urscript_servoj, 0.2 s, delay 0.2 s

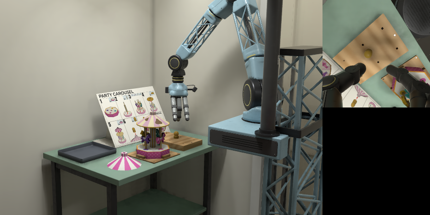R joints 43 28 36 121 -26 39 -126, 587 -127 158, 0 0 -100, -71 70 0, 43, tips 0 -34 175, 30 124 157, 0 32 178, -30 124 158. Torso joints 502. Camera -664 1568 618, 61 -76 -19, -78 -63 1
servoj([0.7563, 0.4803, 0.6259, 2.1095, -0.4482, 0.6808, -2.1915])
rq_move(183)
set_thumb([0.000, -0.034, 0.175])
set_index([0.030, 0.124, 0.157])
set_middle([0.000, 0.032, 0.178])
set_ring([-0.030, 0.124, 0.158])
set_torso([0.502])

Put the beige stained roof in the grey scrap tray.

servoj([0.7642, 0.3113, 0.7461, 2.1956, -0.2968, 0.7454, -2.1819])
set_index([0.030, 0.124, 0.158])
set_middle([0.000, 0.033, 0.178])
set_ring([-0.030, 0.125, 0.157])
